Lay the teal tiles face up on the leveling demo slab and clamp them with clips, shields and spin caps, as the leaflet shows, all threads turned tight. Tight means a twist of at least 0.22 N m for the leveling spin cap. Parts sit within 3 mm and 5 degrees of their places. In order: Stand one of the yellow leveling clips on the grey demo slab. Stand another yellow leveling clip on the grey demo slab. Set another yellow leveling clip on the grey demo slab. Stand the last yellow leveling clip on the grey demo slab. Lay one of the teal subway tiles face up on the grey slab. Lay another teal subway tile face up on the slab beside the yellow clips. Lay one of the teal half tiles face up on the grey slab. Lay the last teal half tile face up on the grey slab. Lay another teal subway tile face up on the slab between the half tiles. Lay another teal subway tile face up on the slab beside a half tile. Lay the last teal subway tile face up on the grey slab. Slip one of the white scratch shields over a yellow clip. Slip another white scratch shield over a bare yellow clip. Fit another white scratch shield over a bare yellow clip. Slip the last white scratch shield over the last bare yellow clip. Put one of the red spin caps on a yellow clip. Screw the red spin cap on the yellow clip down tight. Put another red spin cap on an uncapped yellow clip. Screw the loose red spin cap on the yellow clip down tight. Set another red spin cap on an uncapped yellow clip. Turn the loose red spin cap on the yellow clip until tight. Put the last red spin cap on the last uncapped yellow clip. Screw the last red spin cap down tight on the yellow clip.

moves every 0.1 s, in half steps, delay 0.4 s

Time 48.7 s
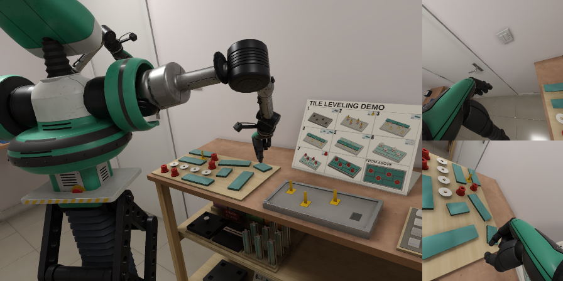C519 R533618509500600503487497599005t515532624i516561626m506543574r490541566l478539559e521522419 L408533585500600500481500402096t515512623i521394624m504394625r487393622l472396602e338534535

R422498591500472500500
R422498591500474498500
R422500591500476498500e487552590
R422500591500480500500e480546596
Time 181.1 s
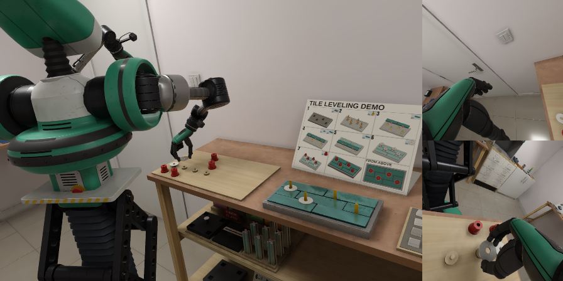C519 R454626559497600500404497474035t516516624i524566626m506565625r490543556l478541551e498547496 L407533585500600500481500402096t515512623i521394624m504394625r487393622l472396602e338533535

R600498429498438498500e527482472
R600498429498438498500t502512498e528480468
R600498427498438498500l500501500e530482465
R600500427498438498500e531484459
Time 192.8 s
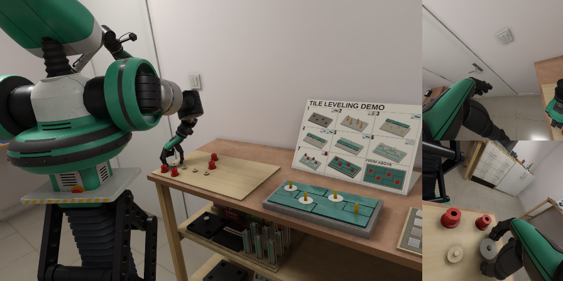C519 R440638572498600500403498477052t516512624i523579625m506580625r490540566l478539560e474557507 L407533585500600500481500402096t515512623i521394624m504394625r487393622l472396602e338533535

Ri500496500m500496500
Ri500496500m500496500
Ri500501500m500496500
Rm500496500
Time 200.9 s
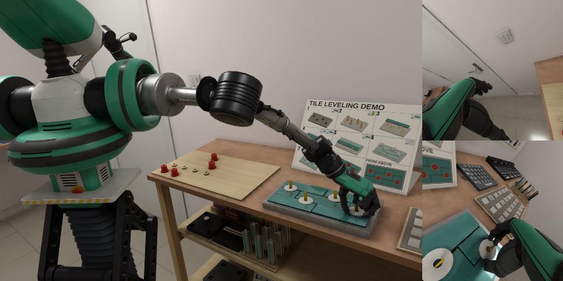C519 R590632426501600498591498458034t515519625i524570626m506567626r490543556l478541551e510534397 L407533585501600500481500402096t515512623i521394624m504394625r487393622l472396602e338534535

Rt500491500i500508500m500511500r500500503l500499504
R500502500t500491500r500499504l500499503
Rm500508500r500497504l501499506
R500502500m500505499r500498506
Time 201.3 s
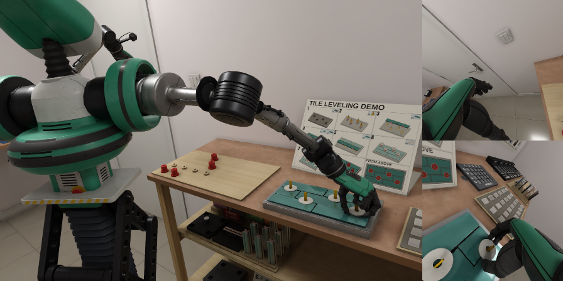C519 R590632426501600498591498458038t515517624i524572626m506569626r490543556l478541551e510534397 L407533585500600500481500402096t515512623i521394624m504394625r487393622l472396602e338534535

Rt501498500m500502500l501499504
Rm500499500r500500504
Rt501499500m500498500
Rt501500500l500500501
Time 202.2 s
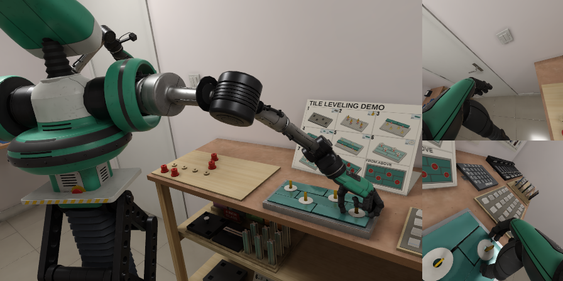C519 R590633426501600499591499458056t515509624i524580626m506580625r490540566l479539560e510534397 L407533585501600500481500402096t515512623i521394624m504394625r487393622l472396602e338534535

R483432518500496500500t500508500i500495500m500495500e476480470
R467436537500492500500t499505500i500495500
R447456562500486500500t500505500i500495500m500495500
R432482579500484502500t500504500
R424496591500482502500t500504500e500498500
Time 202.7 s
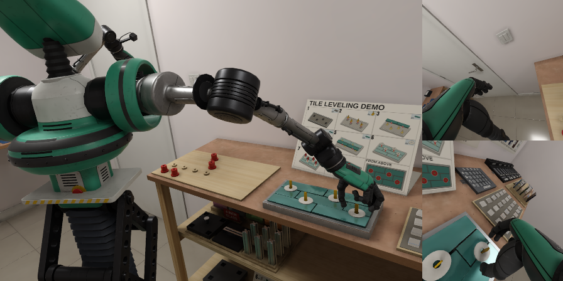C519 R589626426501600498591498458052t516511624i524578626m506579625r490540566l479539560e508532395 L408533585500600500481500402096t515512623i521394624m504394625r487393622l472396602e338534535

R425498593500482502500t500501500e505502505
R424498591500482500500t500505499i499497499m500497499r500500499l500500499e511508512
R424498589500482502500t500501500i499500500m500499500r499500500l501500500e516504517
R424498589502482502500t500501500i500501500r499500500e518504521
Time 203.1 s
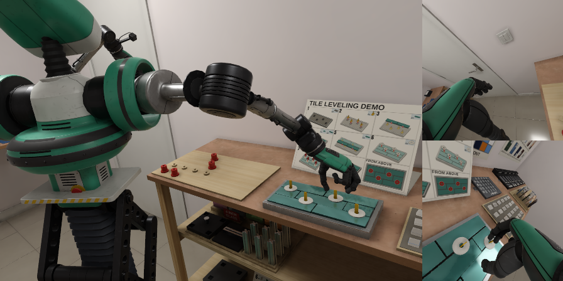C519 R578618439501600499594499467040t515518624i524573626m506574625r490540566l479539560e505529392 L407533585500600500481500402096t515512623i521394624m504394625r487393622l472396602e338533535

R424496591502482502500r500500501e524506530
R424500589500482502500m500501500e528510537
R424500591500482500500e534510548
R424500591500482500500e535512554
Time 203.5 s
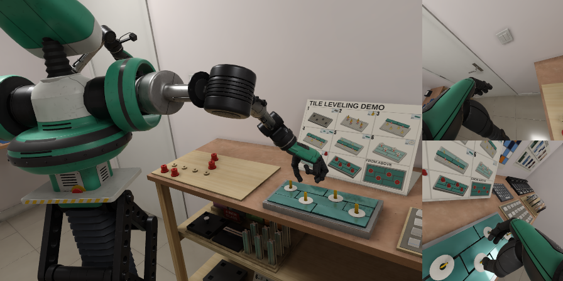C519 R563618458501600499598499479036t515521624i523571625m506572625r490540566l479539560e507530394 L408533585500600500481500402096t515512623i521394624m504394625r487393622l472396602e338534535

R424496591500482502500e535512564
R424502587498482502500
R424500589500482502500
R424498591500482500500
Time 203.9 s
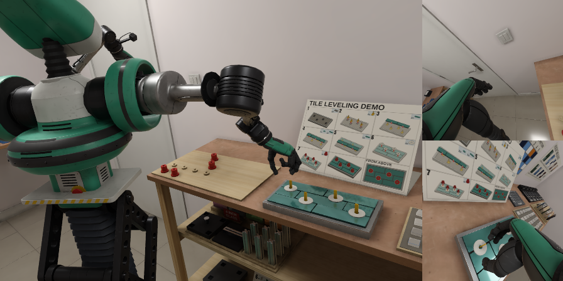C519 R548618477501600500600499492037t515520624i524573625m506573625r490540566l479539560e513532401 L408533585500600500481500402096t515512623i521394624m504394625r487393622l472396602e338534535

R424500589500482502500
R424500589500482502500
R424502589500482502500
R424500591502482500500e507506607
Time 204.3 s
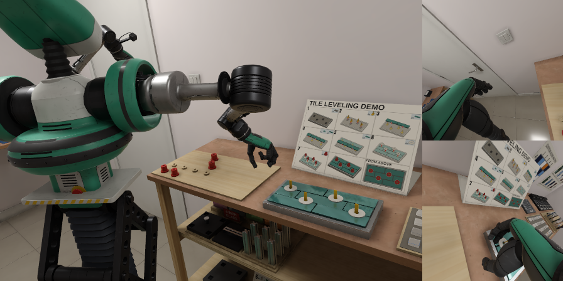C519 R533618495501600500600499504038t515520624i524573625m506573625r490540566l479539560e520534415 L408533585500600500481500402096t515512623i521394624m504394625r487393622l472396602e338534535

R424502589500482500500e499504608
R424500589500482500500e491502608
R424504589500482502500e482506606
R424500591502482502500
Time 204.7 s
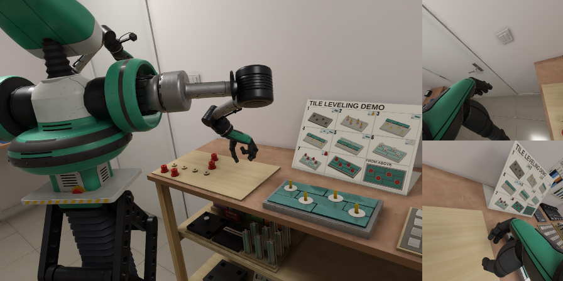C519 R517618513500600499599500517038t515520624i524573625m506573625r490540566l479539560e525536435 L408533585500600500481500402096t515512623i521394624m504394625r487393622l472396602e338534535

R426500588500482502500
R427504584500482500500
R432510579500484500500
R450524557502488500500
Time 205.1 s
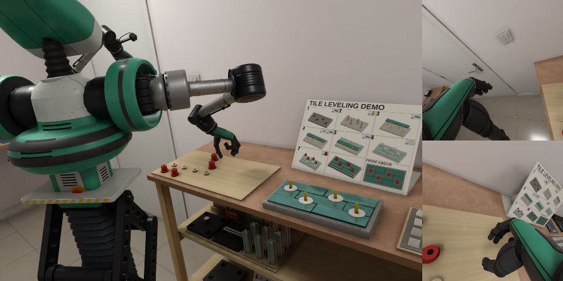C519 R502619532500600500596500529038t515520624i524573625m506573625r490540566l479539560e523537458 L408533585500600500481500402096t515512623i521394624m504394625r487393622l472396602e338534535

R473534528
R493528507
hold
hold
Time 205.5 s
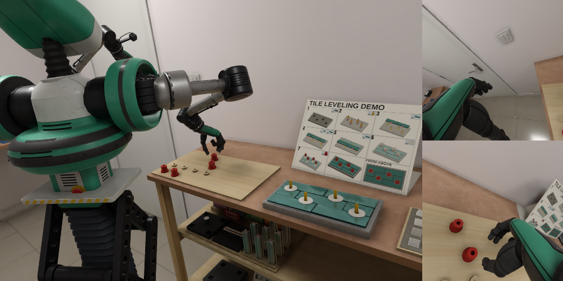C519 R488620549500600499592500540038t515520624i524573625m506573625r490540566l479539560e516539477 L407533585500600500481500402096t515512623i521394624m504394625r487393622l472396602e338534535

R500498498
hold
hold
R500516498500500502500
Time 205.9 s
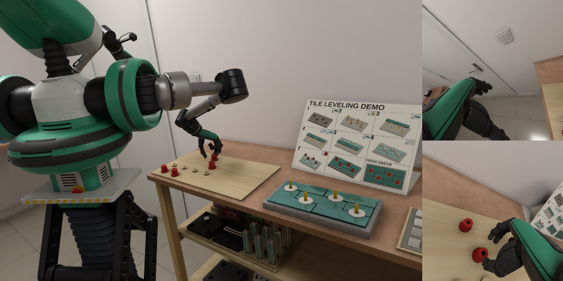C519 R486625551500600500591500542038t515520624i524573625m506573625r490540566l479539560e513541481 L408533585500600500481500402096t515512623i521394624m504394625r487393622l472396602e338534535

R501534494
R500542492
R501536496
R500530498
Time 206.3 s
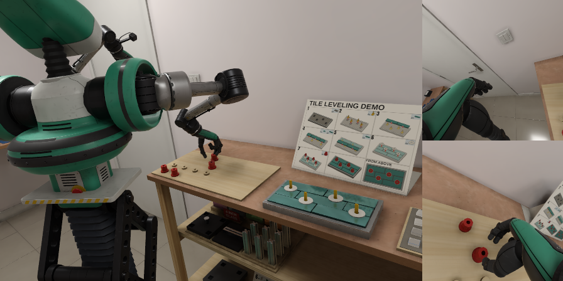C519 R486625551500600500591500542038t515520624i524573625m506573625r490540566l479539560e513541481 L407533585500600500481500402096t515512623i521394624m504394625r487393622l472396602e338534535

R500526498
R498516500
hold
hold
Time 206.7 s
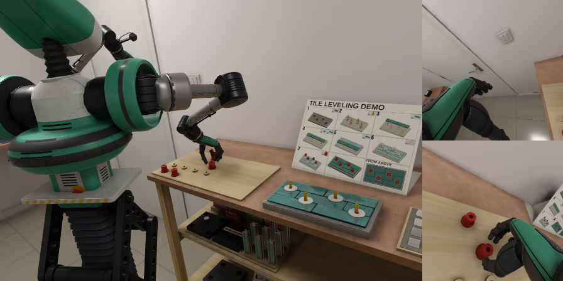C519 R487632550500600500591500542038t515520624i524573625m506573625r490540566l479539560e512544482 L408533585500600500481500402096t515512623i521394624m504394625r487393622l472396602e338534535

R502500498t500503500i500497500m500498500
Rt500505500i500495500m500495500
Ri500495500
Rt500504500i500495500m500495500
Rt500504500i500495500m500495500
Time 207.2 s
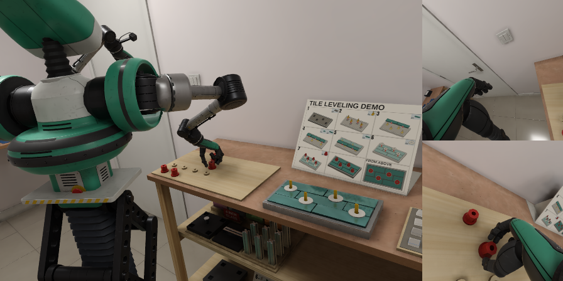C519 R486635550500600500591500542038t515520624i524573625m506573625r490540566l479539560e511546483 L408533585500600500481500402096t515512623i521394624m504394625r487393622l472396602e338534535

Ri500495500
Rt500501500i500499500m500495500
Rt500499500m500495500
Rm500495500
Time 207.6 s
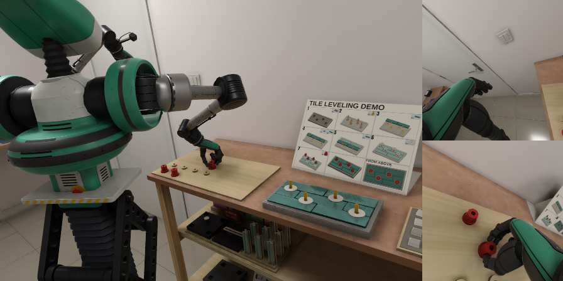C519 R486635550500600500591500542028t515525624i524568625m506568625r490540566l479539560e511546482 L408533585500600500481500402096t515512623i521394624m504394625r487393622l472396602e338534535

Rt500505499i499496499m500499499r500500499
Rt501514497i499493498m500497498r500500497l500500498
Rt501515496i499493498l500500497
R500496500t501512498i499494499r500500497
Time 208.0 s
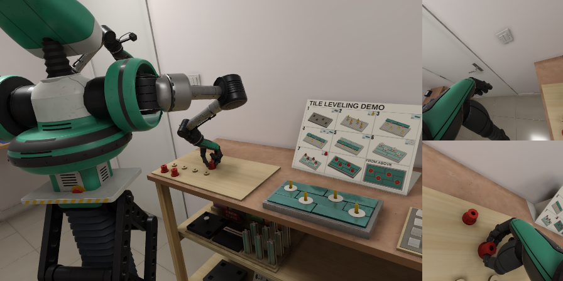C519 R486635550500600500591500542024t515526625i524566626m506563625r490540566l479539560e511546482 L408533585500600500481500402096t515512623i521394624m504394625r487393622l472396602e338534535

R500488500t501512497i499493498m500496498r500500497l501500497
R500478500t502514497i499491498m499494498r500500497
R500472500t502514496r500500497l501501498
R498474500t502516495i498490497m500493497r500500497l500500498
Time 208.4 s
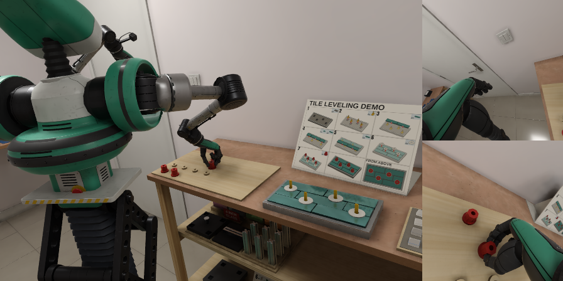C519 R486635550500600500591500542020t515528624i524564625m506562625r490540564l479539558e511546482 L408533585500600500481500402096t515512623i521394624m504394625r487393622l472396602e338534535

R500482500i498489497l500500498
Rr500501497l500500498
Rt503517496l500501498
Rt503518495
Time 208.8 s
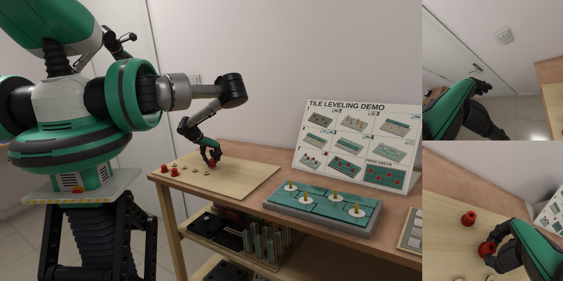C519 R486632550500600500591500542020t515528624i524564626m506561625r490540561l479539555e512544482 L408533585500600500481500402096t515512623i521394624m504394625r487393622l472396602e338534535

R500496500m499493498r499501499l500501499
R500470500t503519494i498488496m499493497l500501499
R502442498r500501499
R517426482500506500500m500493497r500501499l500501499e523462471
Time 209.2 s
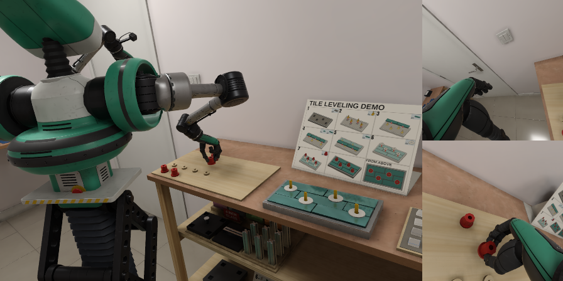C519 R487630550500600500591500542019t515528624i524564626m507561625r490540558l479540553e513543481 L407533585500600500481500402096t515512623i521394624m504394625r487393622l472396602e338534535

R535432460500512500500t503521494i497487496m500492497r500502499
R557456438500520500500t503521493
R572480420500526500500
R578494413500528498500
